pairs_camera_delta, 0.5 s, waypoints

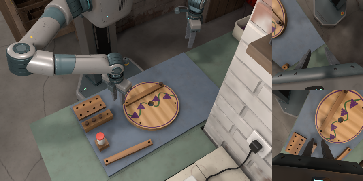R -82 44 1287, 1 58 82, 81 48 -35, 33. L 280 -263 1452, 0 58 81, -7 -81 58, 61. Base. Camera 1966, -1 -58 -81

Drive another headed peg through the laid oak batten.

R: position x=-76 y=+51 z=-14 rotation rx=-0.2 ry=-0.3 rz=+0.3 | L: position x=+0 y=+0 z=+0 | base forward=+0 left=+0 turn_left=+0.0
